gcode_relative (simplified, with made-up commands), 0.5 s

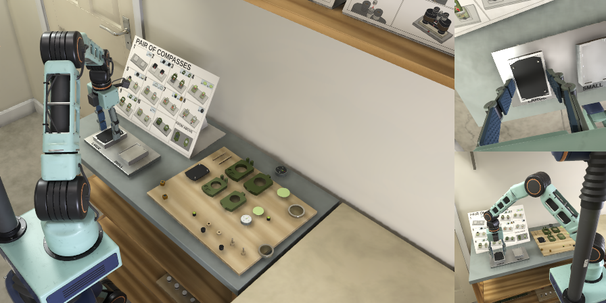R 396 406 56, 0 0 -100, 4 -100 0, 67. Base. Camera -271 -859 1147, 53 54 -65, 72 -69 2

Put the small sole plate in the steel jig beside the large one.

G91 G1 X12.1 Y-43.9 Z37.9 A-0.6 B0.1 C-0.5 S73.8
